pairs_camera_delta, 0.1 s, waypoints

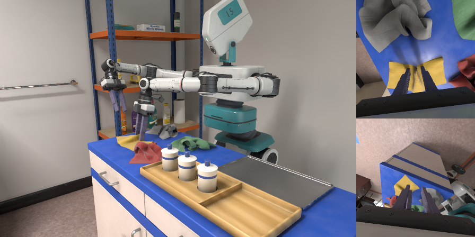R -305 -50 1384, 31 93 -18, 64 -6 77, 40. L -188 90 1259, -16 98 12, 57 19 -80, 36. Base. Camera 404, -1 -97 -24

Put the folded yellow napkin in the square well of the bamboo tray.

R: position x=+0 y=+0 z=+0 rotation rx=+0.0 ry=+0.1 rz=+0.2 grip=-1 | L: position x=+0 y=+0 z=+1 rotation rx=-0.4 ry=+0.3 rz=-0.2 | base forward=+1 left=+0 turn_left=+0.0
